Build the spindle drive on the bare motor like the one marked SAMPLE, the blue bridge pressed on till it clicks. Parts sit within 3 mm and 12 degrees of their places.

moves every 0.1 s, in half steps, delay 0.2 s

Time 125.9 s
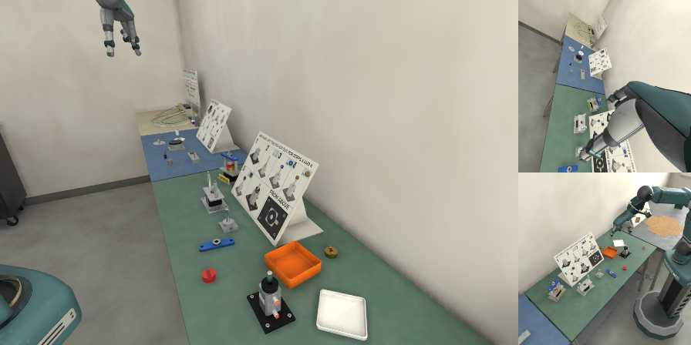C525 R414501443499600500520500598064t515492624i515600625m506543575e397474330

R585580483501522502500t500512500i500487500
R586582482500522500500t500504500i500499500
R588580481500520500500t500514500i501488500m500500498
R589580483500522500500t500504500i500495500m500501500
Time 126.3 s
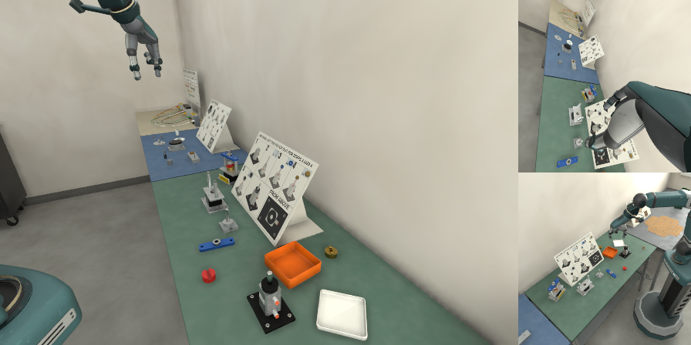C525 R428516440498600501533500594041t515508624i515584625m506543575e397474327

R591580482501522502500t500504500i500496500
R590582480502522499500t500508499i500491499m499500500
R590582480502520499500t500501500i500501500m500499500
R590582480500520500500
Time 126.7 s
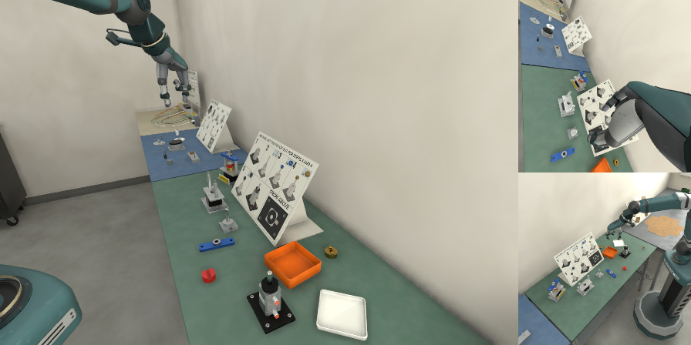C525 R445533437496600501547501588033t515514624i515579625m506544574e399474328

R588582481500520500500t500496500
R588582481502520499500
R590580480502520499500
R590582480500520500500
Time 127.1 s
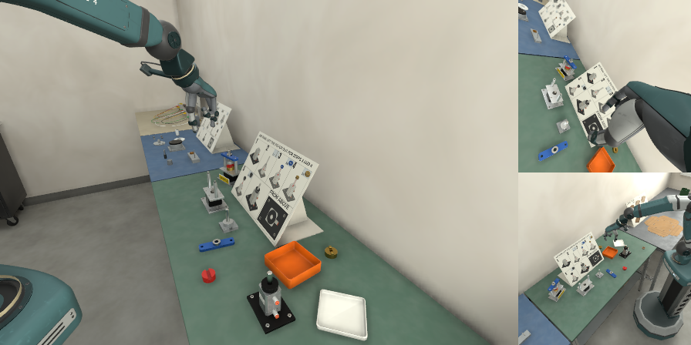C525 R463550433496600503559500581031t515515624i515579625m506543574e404475333

R590582480500518500500
R588582481502518499500
R588580481502518499500
R588580481502518499500
